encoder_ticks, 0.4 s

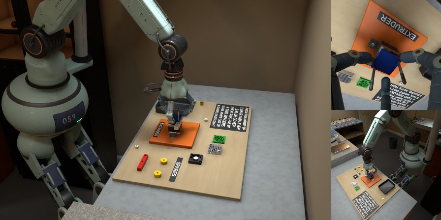R joints -15 30 102 -1 39 -98, 458 137 87, -1 3 -100, -40 92 3, 54, tips 0 -35 136, 31 17 137, -30 18 136. Torso joints 251. Base. Camera 1110 -698 717, -56 67 -49, 78 63 -3
1876,2387,3214,2037,2495,934,54,0,-35,136,31,17,137,-30,18,136,251,0,0,2048

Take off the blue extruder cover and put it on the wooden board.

1876,2394,3217,2037,2485,935,51,0,-33,135,28,16,135,-28,16,135,251,0,0,2048
